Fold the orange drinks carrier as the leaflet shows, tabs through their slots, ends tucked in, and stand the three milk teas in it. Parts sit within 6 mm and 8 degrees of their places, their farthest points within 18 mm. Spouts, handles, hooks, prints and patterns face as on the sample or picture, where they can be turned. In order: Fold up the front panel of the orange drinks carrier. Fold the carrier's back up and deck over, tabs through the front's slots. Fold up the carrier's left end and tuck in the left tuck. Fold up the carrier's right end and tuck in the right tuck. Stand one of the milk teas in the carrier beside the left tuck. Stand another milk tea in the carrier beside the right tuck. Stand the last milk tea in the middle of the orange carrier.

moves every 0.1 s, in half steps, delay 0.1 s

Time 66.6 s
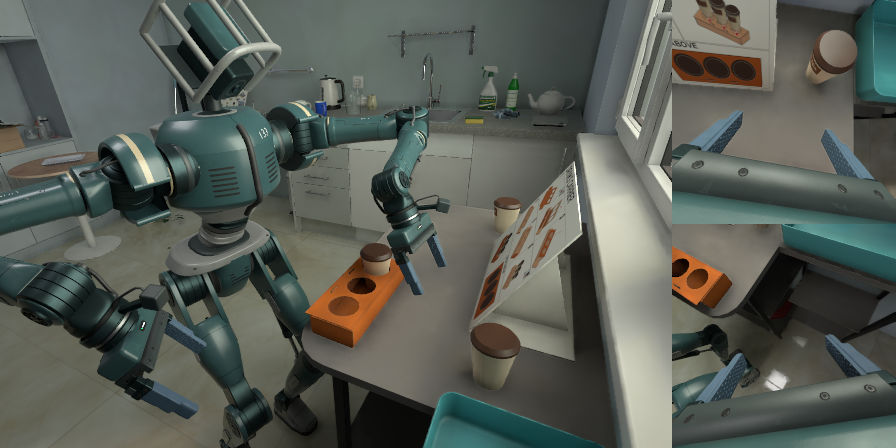C525 R444608351556582512522500402110e343556368 L549615412536588469435500424110e549553500

L532500447497540499500e499498492
L532500447497540499500
L532498447497540499500
L533500449497540499500
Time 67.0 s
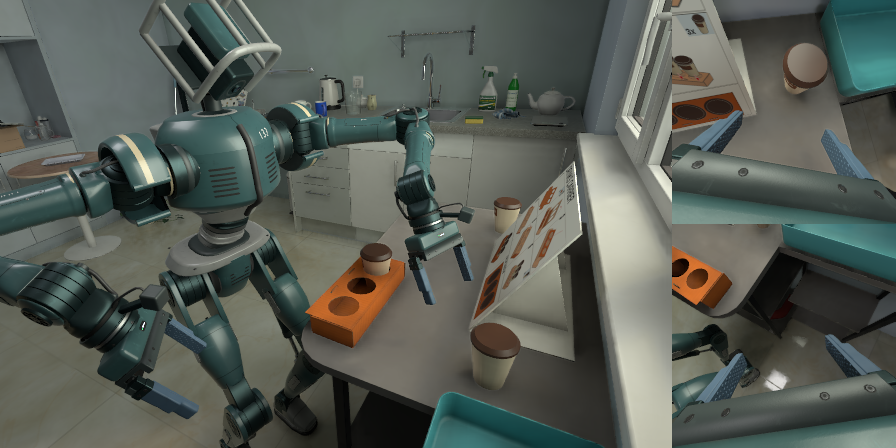C525 R444608351556582512522500402110e343556368 L556615401527587459417500445110e549553496

L533498449496540500500
L533500449496540500500
L533500449497540499500
L529500455497534499500
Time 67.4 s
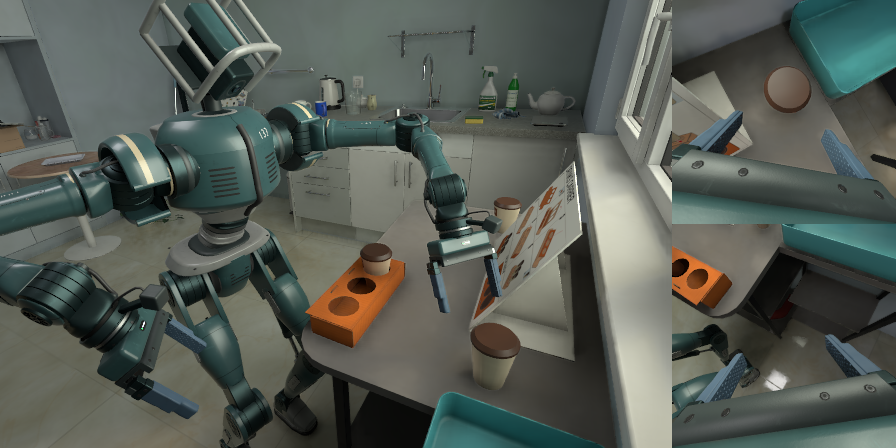C525 R444608351556582512522500402110e343556368 L563614391514586451405499470110e547557490

L520498465497526499500
L513500479499518498500
hold
L503500497499502498500
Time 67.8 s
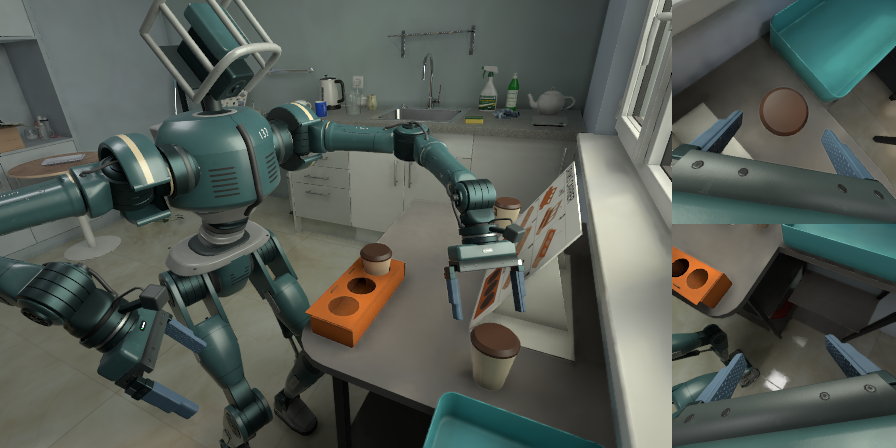C525 R444608351556582512522500402110e343556368 L567614384506586449401500487110e546560485

hold
hold
hold
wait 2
L501514493500500500496
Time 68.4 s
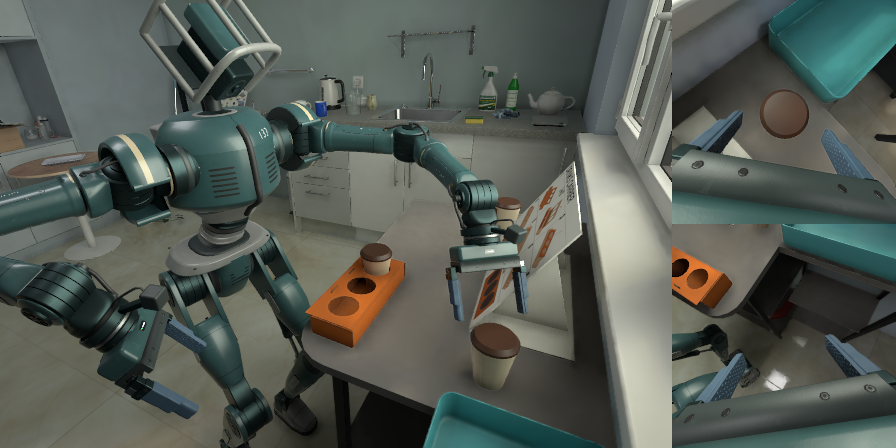C525 R444608351556582512522500402110e343556368 L567614384507586449401500487110e546560485

L501530482
L503548471500500500496
L503556466
L504556468500500500496
